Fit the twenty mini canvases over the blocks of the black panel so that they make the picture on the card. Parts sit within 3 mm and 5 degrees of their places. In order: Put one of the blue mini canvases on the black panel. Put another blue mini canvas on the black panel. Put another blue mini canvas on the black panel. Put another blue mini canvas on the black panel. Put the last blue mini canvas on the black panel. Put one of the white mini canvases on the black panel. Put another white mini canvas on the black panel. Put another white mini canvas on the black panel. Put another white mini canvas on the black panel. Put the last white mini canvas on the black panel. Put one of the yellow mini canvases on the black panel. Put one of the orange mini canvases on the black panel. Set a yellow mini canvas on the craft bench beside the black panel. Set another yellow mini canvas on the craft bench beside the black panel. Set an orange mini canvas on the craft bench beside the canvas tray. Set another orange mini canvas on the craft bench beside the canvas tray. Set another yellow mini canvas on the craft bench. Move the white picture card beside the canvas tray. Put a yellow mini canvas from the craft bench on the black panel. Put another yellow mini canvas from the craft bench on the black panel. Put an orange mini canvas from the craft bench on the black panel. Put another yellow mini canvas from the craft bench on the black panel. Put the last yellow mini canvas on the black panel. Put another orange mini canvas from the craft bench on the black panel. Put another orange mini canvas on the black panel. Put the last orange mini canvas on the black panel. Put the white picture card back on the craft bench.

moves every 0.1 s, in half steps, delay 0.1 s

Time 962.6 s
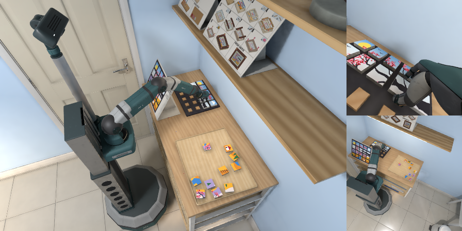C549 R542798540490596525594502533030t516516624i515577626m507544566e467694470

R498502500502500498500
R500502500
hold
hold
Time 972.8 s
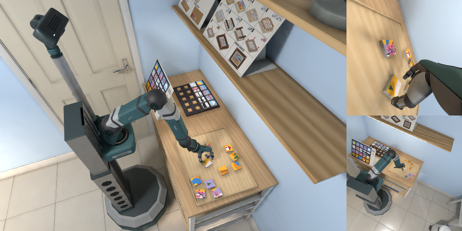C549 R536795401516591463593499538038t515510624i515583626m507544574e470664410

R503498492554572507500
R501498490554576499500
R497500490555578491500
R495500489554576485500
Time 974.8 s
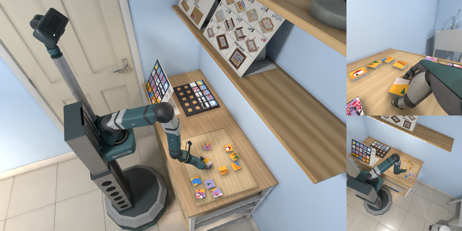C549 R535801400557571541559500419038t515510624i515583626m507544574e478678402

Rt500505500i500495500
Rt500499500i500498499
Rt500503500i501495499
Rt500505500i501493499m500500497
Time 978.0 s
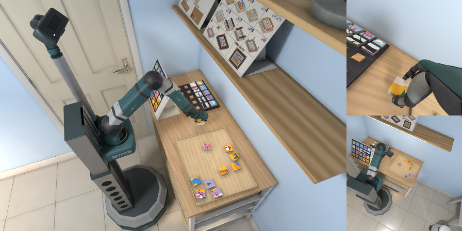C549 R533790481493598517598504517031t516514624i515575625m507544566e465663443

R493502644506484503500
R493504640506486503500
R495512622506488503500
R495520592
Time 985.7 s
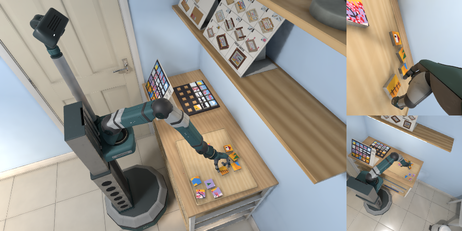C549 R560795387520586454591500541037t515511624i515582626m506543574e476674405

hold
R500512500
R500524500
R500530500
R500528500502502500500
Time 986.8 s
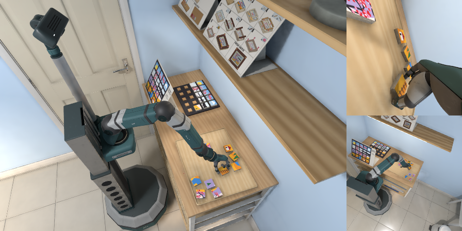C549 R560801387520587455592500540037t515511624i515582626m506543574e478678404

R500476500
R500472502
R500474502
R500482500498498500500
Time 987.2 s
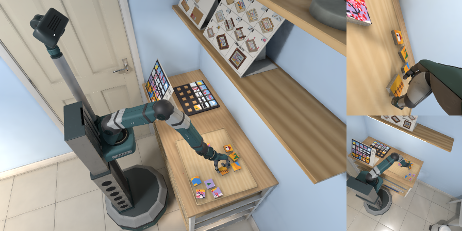C549 R560797388520587455592500540037t515511624i515582626m506543574e477675405

hold
hold
hold
hold
R500512500
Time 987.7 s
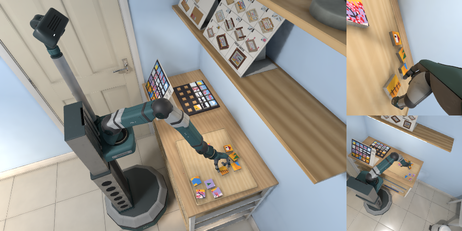C549 R560795388520586454591500541037t515511624i515582626m506543574e476674405

R500524500
R500530500502502500500
R500528500
R500516500
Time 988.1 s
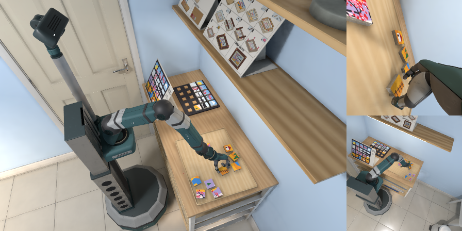C549 R560799388520587454591500540037t515511624i515582626m506543574e478677405

hold
R500500500
hold
R500498500
R500488500
R500476500
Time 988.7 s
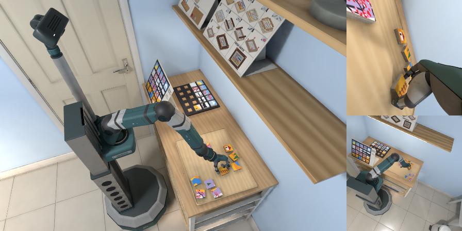C549 R560801388520587455592500540037t515511624i515582626m506543574e478678404

R500470500
R498474500
R500482500498498500500
hold
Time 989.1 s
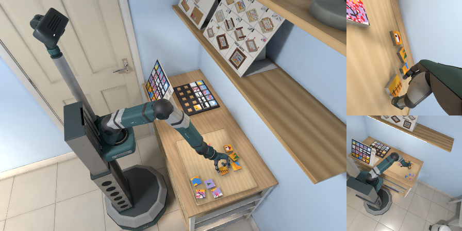C549 R560796388520587455592500540037t515511624i515582626m506543574e476674405

R500498500498498500500
hold
hold
hold
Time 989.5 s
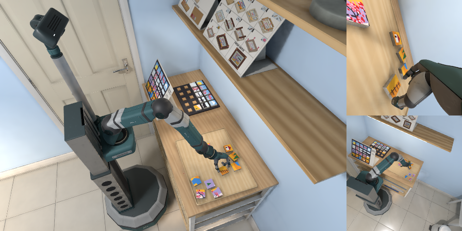C549 R559795388521586454591500541037t515511624i515582626m506543574e476674405

R500512500
R500524500
R500532500
R500528500
R500518500
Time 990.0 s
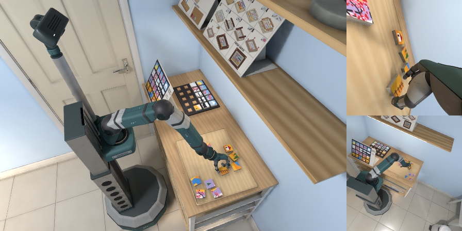C549 R560799388521586454591500541037t515511624i515582626m506543574e478677405

hold
hold
hold
Rt500505500i500495500
hold
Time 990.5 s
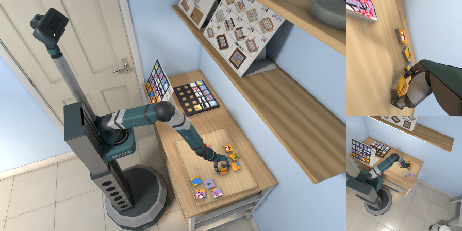C549 R560801387521586454591500541037t515511624i515582626m506543574e478678404

Rt500505500i500495500
Rt500504500i500495500
Rt500499500i500499500
Rt500503500i500495499m501500499
R500500500504504500500t501505500m501500497
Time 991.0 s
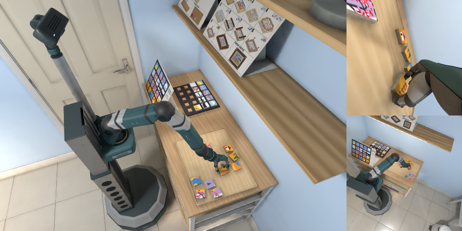C549 R560801388521586454591500541031t515515624i515577626m506543574e478678405

R502498498510510503500t501506500i501495500
R504496496519520508500t501507500m500500497
R504496496531534511500i501495500m500500497
R505496494541546510500t500505499i500494499m500500497
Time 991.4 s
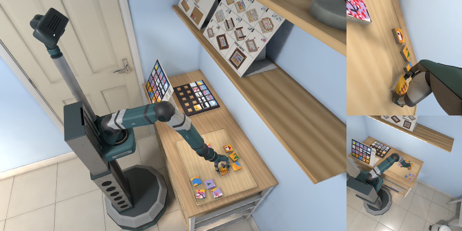C549 R560801387516590459594500535030t515516625i516577626m507544571e478678404

R505496492548556506500m500500497
R503498492550562503500
R501500492548566499500
R499500490547568490500m500501498
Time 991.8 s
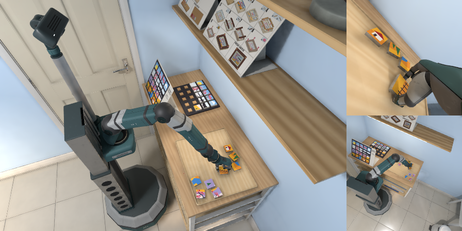C549 R560801387500599487600499497030t515515624i515576625m507544568e478678402

R495500491547568486500
R493500493544564480500
R493502493542560476500
R493504493539554472500
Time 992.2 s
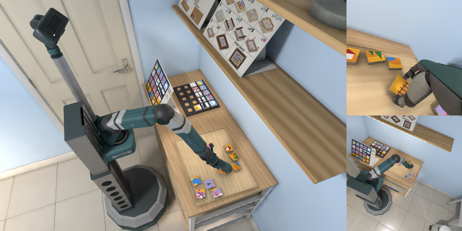C549 R560800387510598518588500452030t515515624i515576625m507545566e477678400

R492506495537550467500
R492506497533544465500
R490506497532538463500
R492508497527530464500
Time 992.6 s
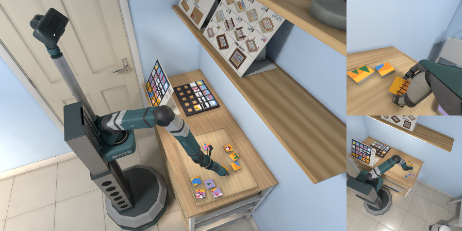C549 R559801386540585535565500424030t515515624i515576625m507545566e478680398

R494508499521522468500
R496506500514514477500
R496502500507506487500
hold
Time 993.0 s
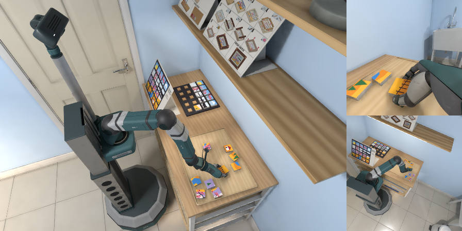C549 R559801386563567538551500414030t515515624i515576625m507545566e480685397

R500500500500500498500
hold
hold
Rt500504500i500497500
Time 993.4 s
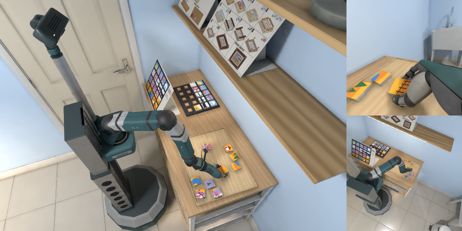C549 R559801386565566538551500414030t515515624i515576625m507545566e480686397

Rt500501500i500499500
Rt500499500i500501500
Rt500497500i500503500
Rt500495500i500504500
Ri500504500
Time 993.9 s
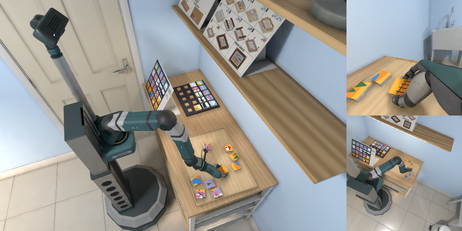C549 R559801386565566538551500414032t515514624i515578625m507545566e480686397

hold
hold
R500498500
R500488500
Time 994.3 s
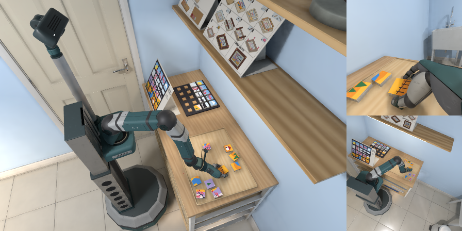C549 R559801386565566538551500414038t515510624i515582625m507545566e480686397

R500478500t500501500i500501500m500499502
R502470500498498504500m500499505
R502472500495496510500m500500506
R504478500486488521500m500500506
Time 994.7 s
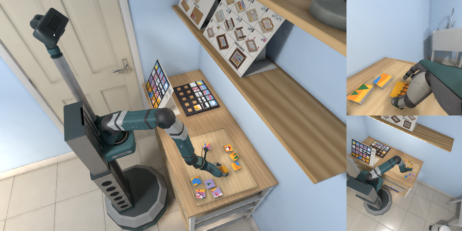C549 R559797386564567538551500414037t515511624i515582625m507544569e479683398

R506488503479478530500
R508492503470468537500
R508494503466460541500
R508494505460452540500
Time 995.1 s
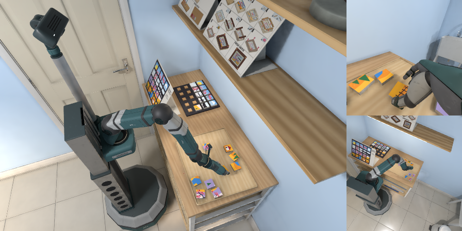C549 R559795386541585534565499424037t515511624i515582625m507544574e476676399

R510494505458444536500
R509496507455436532500
R507496509451430526500
R503498510448426519500
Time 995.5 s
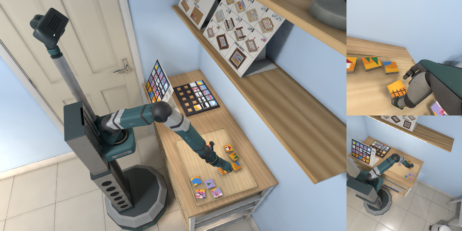C549 R560795387507599515590499457037t515511624i515582625m507544574e475674400

R501500510447424511500
R499502512445424505500
R495502512444428497500
R493502509445436491500
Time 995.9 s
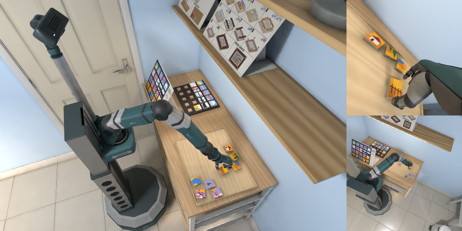C549 R560795387503597478600500510037t515511624i515582625m507544574e476674403

R493504507447444485500
R493506507453454484500
R493506505463466484500
R496510504477480488500
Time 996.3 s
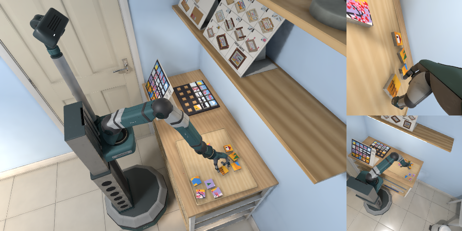C549 R559795388526583450589500546037t515511624i515582625m507544574e476674405

R498516500489492493500
R500526500
R500528500
R500522500500500500500
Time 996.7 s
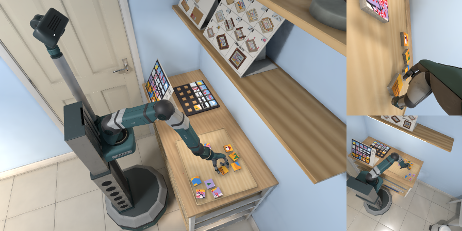C549 R559799388533578446586500551037t515511624i515582625m507544574e478677405

R500512500
hold
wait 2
Rt500505500i500495500
hold
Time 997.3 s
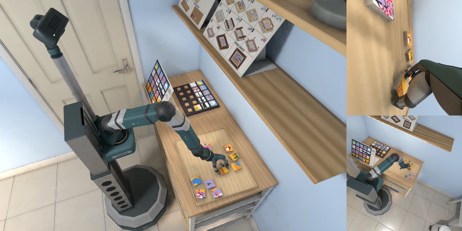C549 R559801388533578446586500551037t515511624i515582625m507544574e479679405

Ri500495500
Rt500504500i500495500
Rt500499500i500499500
Rt501504500i501496500m500500499
R500500502502502502500t501505500i501495500m500500497
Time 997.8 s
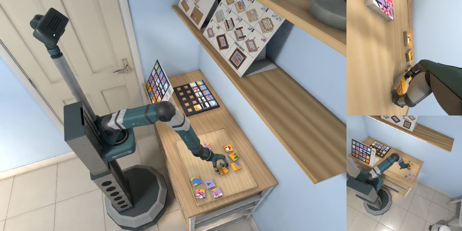C549 R559801388533578446586500551031t515514624i515577626m507544574e479679405

R499498506508506505500t501506499i501494499
R499496510519514510500t500506499i500494499m500500497
R497496516531524515500m500500497
R496494522541534518500t500506500m500500497
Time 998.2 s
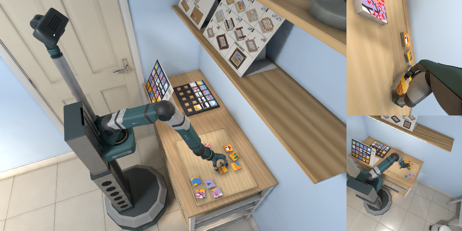C549 R559801389525584451589500546030t515515624i515576625m507544570e479678406

R496496524547544516500m500500497
R496496524549552513500
R494498524551558509500
R492498523552562503500
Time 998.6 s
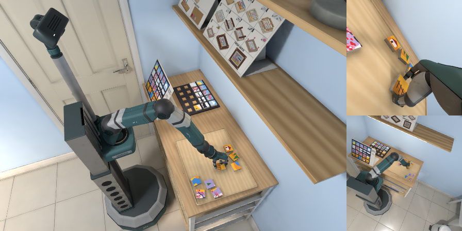C549 R557801395504597477599499514030t515515624i515576625m507544567e478676406

R490498521551564497500
R488500521549564493500
R486502523549564487500
R486504523546556482500
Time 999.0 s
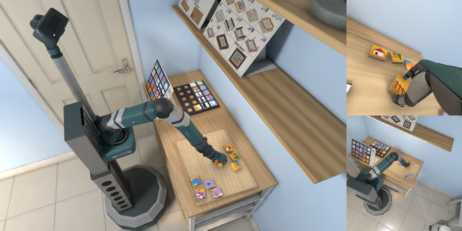C549 R555800401504599512595500469030t515515625i515576625m507544567e477675407

R486504519538546481500
R489502513528532485500
R493498507515518489500
R498478504507508495500
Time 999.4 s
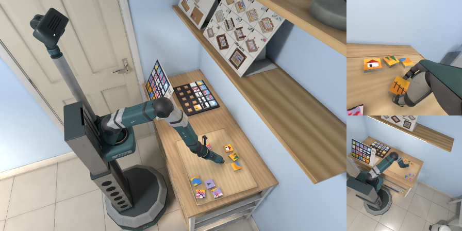C549 R553801405522592532582500443030t515515625i515576625m507544567e477675407

R500450502
R497442512500498500500
R489458527498494502500
R483478557498486504500
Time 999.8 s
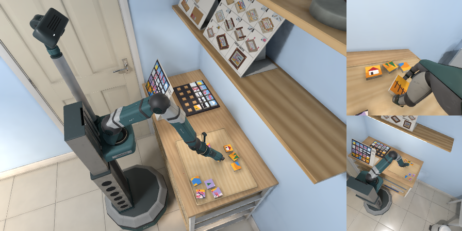C549 R552792407524591533581500442030t515515625i515576625m507544567e473669408

R471492592498480504500
R463498619498474504500
R458498631496470504500
R457498637496468504500
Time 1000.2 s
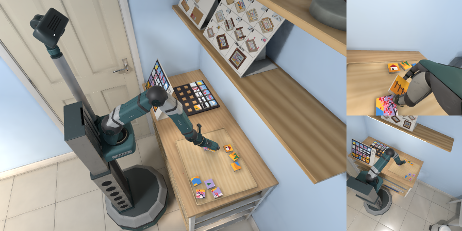C549 R546790426517592534589501455030t515515625i515576625m507544567e471664416

R455500638495466506500
R457500641495466506500
R457500641496466504500
R456500643496464504500
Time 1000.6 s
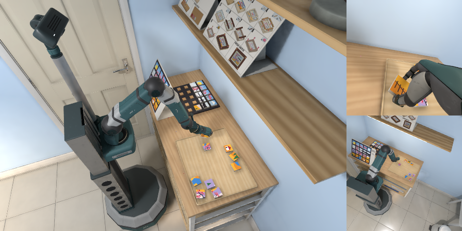C549 R536790452506594533597502477030t515515625i515576625m507544567e468662429

R454500642496464504500
R454500642496464502500
R452500642496464502500
R452500642496466502500
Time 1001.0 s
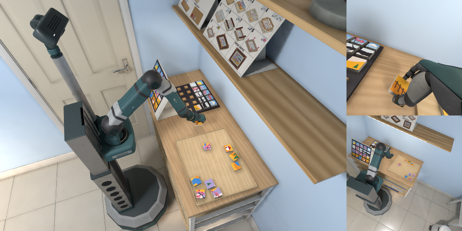C549 R527790480496595530600503502030t515515625i515576625m507544567e464662442

R452500642496466502500
R457506633496468502500
R463516613496474502500
R472522582498482500500
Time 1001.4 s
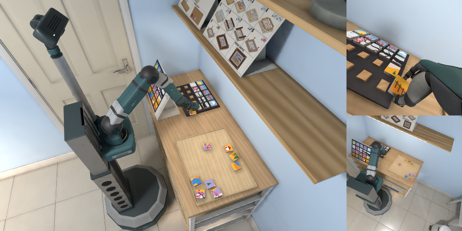C549 R518791506489596524597505525030t515515625i515576625m507544567e459664455

R484520545500490500500
R492512519
hold
hold
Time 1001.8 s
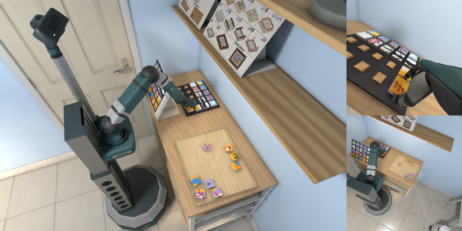C549 R515794514487596523595505531030t515515625i515576625m507544567e459668461

hold
hold
R502504498
R504508498502502500500
R504512498
